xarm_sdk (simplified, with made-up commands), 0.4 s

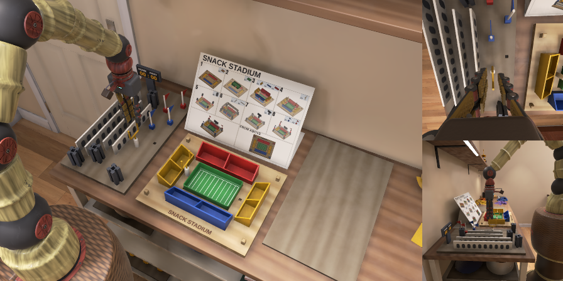R 538 129 159, 0 -1 -100, 6 -100 1, 22. Base. Camera -91 -569 1085, 55 34 -76, 51 -86 -1
arm.set_servo_cartesian([537.6, 129.4, 159.2, 179.6, 0.0, 3.4])
arm.set_gripper_position(142)
base.move(0.0, 0.0, 0.0)

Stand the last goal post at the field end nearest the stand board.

arm.set_servo_cartesian([538.0, 129.3, 104.0, 179.6, 0.0, 3.4])
